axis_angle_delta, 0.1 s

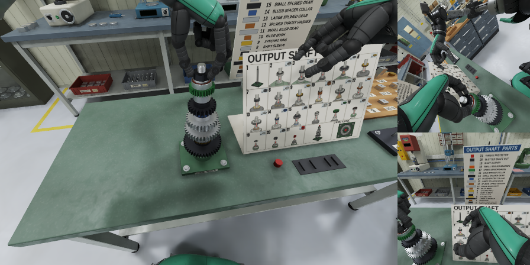R 501 -157 300, 0 61 -79, 100 0 1, 32, tips 16 15 125, 15 79 126, 6 44 74, -10 40 66, -21 39 60. L 469 40 294, 0 1 -100, -2 100 1, 24, tips 17 -28 124, 24 -67 125, 6 -68 125, -10 -40 61, -21 -40 55. Base. Camera 192 10 431, 66 9 -75, 11 -99 -3

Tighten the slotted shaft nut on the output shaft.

right position: 0.0 0.0 0.0; rotation: 0.78 0.50 0.38 0.1; gripper: 3.2; thumb: 0.0 0.0 0.0; index: 0.0 0.0 0.0; middle: 0.0 0.0 0.0; ring: 0.0 0.0 0.0; little: 0.0 0.1 -0.1
left position: 0.1 -0.1 0.1; rotation: -0.02 0.02 -1.00 27.5; gripper: 1.2; thumb: 0.0 0.1 0.0; index: -0.1 -0.1 0.0; middle: 0.0 -0.1 0.0; ring: 0.0 0.0 0.2; little: 0.0 0.0 0.2
base: 0.0 0.0 0.0
